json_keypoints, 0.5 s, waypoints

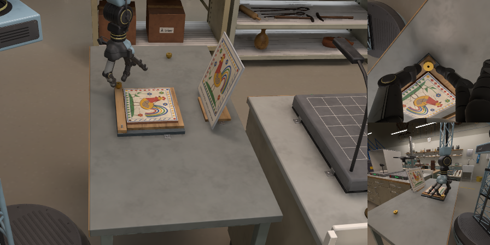R 559 67 72, 0 0 -100, 98 20 0, 35, tips 0 -30 176, 30 125 157, 0 28 178, -30 125 156. Base. Camera -353 -1253 1013, 57 58 -58, 75 -66 7
{"arm": {"points": [558.7, 67.0, 191.8, 531.9, 61.7, 71.8, 585.4, 72.8, 71.8], "thumb": [0.0, -29.9, 175.5], "index": [30.3, 124.9, 156.8], "middle": [0.0, 27.9, 177.6], "ring": [-30.3, 125.2, 156.4]}, "base": [0.0, 0.0, 0.000]}

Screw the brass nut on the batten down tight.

{"arm": {"points": [558.8, 67.2, 181.1, 540.8, 46.6, 61.1, 576.3, 88.1, 61.1], "thumb": [0.0, -30.1, 175.5], "index": [30.3, 125.4, 156.3], "middle": [0.0, 27.9, 177.4], "ring": [-30.3, 124.5, 156.1]}, "base": [-0.1, 0.0, 0.000]}
